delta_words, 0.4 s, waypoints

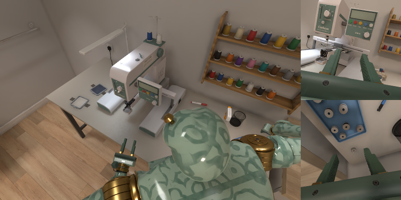R 754 893 504, 29 89 35, -74 -2 67, 56. L -120 781 400, 22 -27 94, 97 -2 -24, 43. Base. Camera 1014, -1 74 67, 100 1 0

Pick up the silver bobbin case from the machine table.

R right 78 down 60 away 87 tipnear 2 ccw 2 tipleft 1 L right 0
